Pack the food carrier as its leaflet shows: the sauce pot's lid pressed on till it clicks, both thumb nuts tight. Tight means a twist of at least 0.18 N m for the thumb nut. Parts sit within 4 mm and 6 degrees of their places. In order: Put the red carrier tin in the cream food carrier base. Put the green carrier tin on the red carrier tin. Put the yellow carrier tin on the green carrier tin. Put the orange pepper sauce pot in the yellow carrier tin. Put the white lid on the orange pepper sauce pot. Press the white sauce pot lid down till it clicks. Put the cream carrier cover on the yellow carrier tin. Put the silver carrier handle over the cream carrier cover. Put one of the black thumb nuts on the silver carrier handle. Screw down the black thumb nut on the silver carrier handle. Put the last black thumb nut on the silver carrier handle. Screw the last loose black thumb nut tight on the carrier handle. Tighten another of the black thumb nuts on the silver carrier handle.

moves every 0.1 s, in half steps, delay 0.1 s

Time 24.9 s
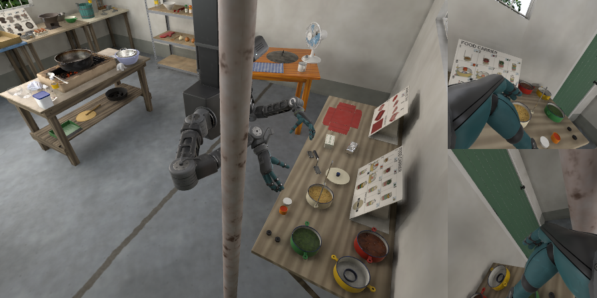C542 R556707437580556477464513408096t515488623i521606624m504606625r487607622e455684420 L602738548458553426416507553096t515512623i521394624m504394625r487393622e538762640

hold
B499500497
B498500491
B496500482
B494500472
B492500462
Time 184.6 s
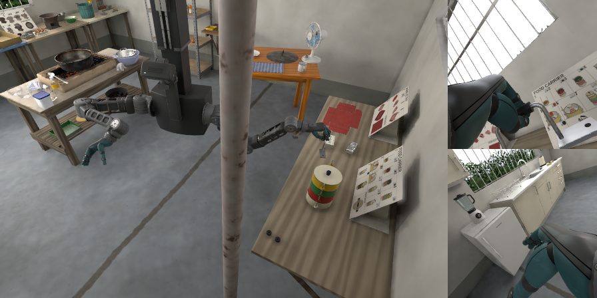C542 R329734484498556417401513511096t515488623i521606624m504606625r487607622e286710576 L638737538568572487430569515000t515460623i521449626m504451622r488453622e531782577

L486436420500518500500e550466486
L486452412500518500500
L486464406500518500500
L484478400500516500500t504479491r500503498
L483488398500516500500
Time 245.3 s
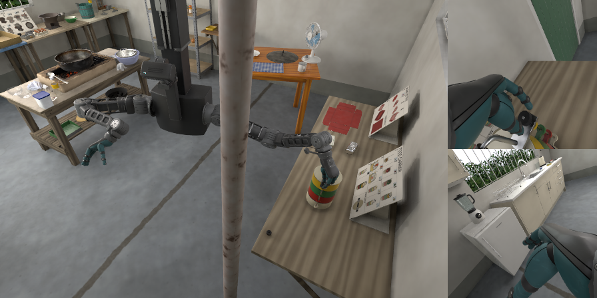C542 R329734484498556417401513511096t515488623i521606624m504606625r487607622e286710576 L616750465500600502454499589011t502471625i528435626m507456570r490459563e560745548

Lt515507499i486494500
Lt511502499i490499500
Lt505496499i495505499
Lt502489498i499511498
Lt501488498i501512498
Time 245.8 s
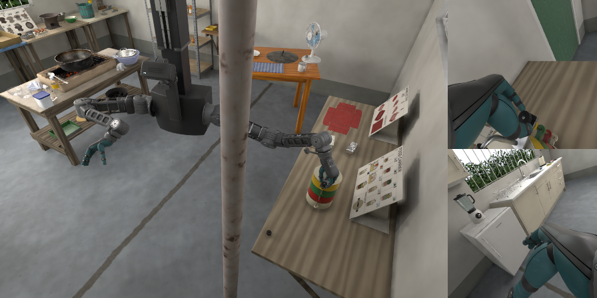C542 R329734484498556417401513511096t515488623i521606624m504606625r487607622e286710576 L616750465500600502454499589012t515472624i515435625m507456570r490459563e560745548

Lt499489498i502511498
Lt498490498
Lt496489498i503511497
Lt496488498i504511497
Lt496487498i505512497
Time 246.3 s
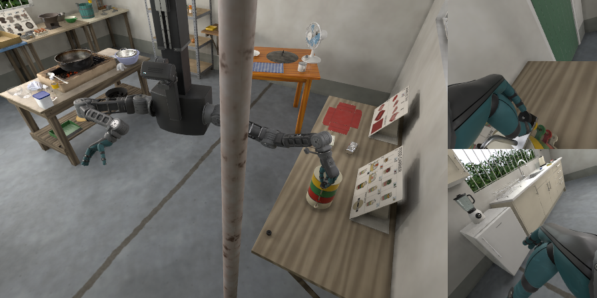C542 R329734484498556417401513511096t515488623i521606624m504606625r487607622e286710576 L616750465500600502454499589010t512471625i519436626m507456570r490459563e560745548

Lt496486498i504512497
Lt498485498i503512497
Lt499485498i501512497
hold
Lt496498499i503500500
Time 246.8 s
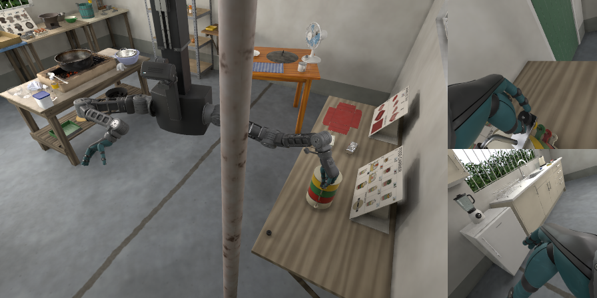C542 R329734484498556417401513511096t515488623i521606624m504606625r487607622e286710576 L616750466500600502454499589004t503467625i527442626m507456570r490459563e560745548

Lt495500499i505497500
Lt496501499i504496500
Lt502504500i499494500
Lt509507500i491492500
Lt514507500i486493500
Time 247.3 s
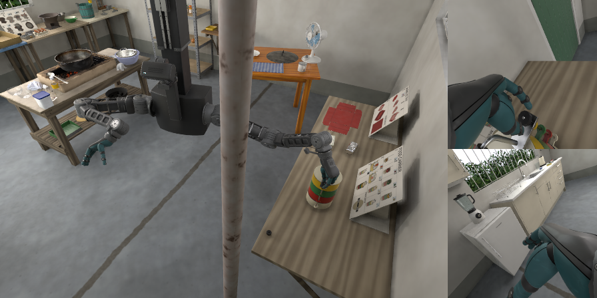C542 R329734484498556417401513511096t515488623i521606624m504606625r487607622e286710576 L616750465500600502454499589011t503471625i528435626m507456570r490459563e560745548

Lt513504500i488497500
Lt508498499i493503499
Lt503492499i498509499
Lt501488498i500512498
Lt499489498i502512498
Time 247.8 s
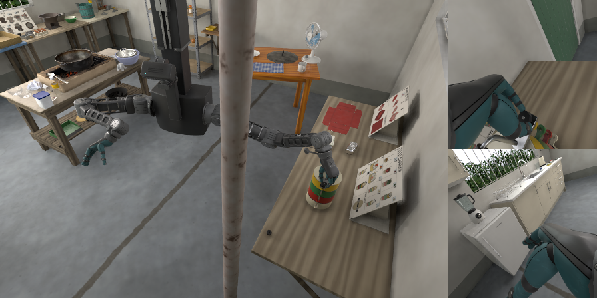C542 R329734484498556417401513511096t515488623i521606624m504606625r487607622e286710576 L616750465500600502454499589011t515471624i515435626m507456570r490459563e560745548

Lt498490498
Lt497490497i503511497
Lt497489498i504511497
Lt496488498i504512497
Lt496487498i504512497
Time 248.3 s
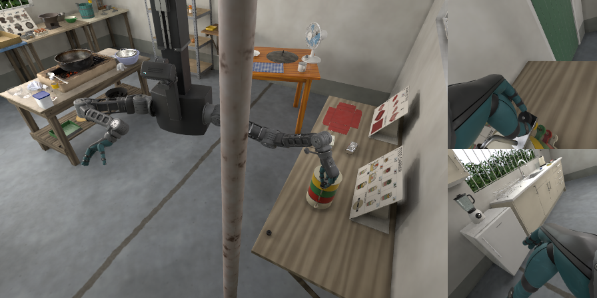C542 R329734484498556417401513511096t515488623i521606624m504606625r487607622e286710576 L616750465500600502454499589010t509471625i521437626m507456570r490459563e560745548

Lt497486498i503513497
Lt499485498i502513497
Lt501485498i501512497
Lt497496500i503501500
Lt496499500i504498500
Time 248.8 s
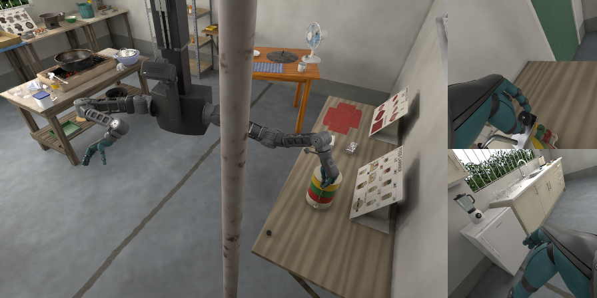C542 R329734484498556417401513511096t515488623i521606624m504606625r487607622e286710576 L616750466500600502454499589004t501467625i528442626m507456570r490459563e560745548

Lt496501500i504497500
Lt501503500i501495500
Lt507506500i494493500
Lt513508499i488492500
Lt514506499i486495500
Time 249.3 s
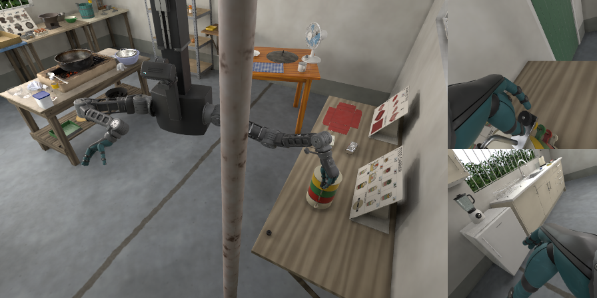C542 R329734484498556417401513511096t515488623i521606624m504606625r487607622e286710576 L616750465500600502454499589013t506473625i524433626m507456570r490459563e560745548

Lt510501499i491500499
Lt505494499i497507499
Lt502489498i500512498
Lt501488498i501512498
Lt498489498
